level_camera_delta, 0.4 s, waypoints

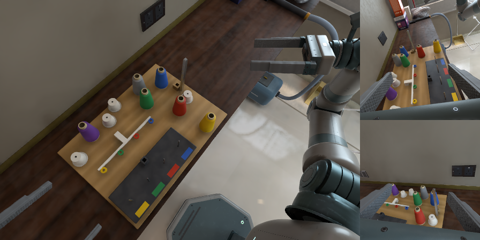R 240 416 389, -92 32 24, 35 32 88, 128. L -200 471 -3, 49 45 75, 79 14 -59, 128. Base. Camera 791, 6 91 40, 100 -6 0

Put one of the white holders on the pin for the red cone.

R512501504500500501500 L512496504500500501500 B446458418
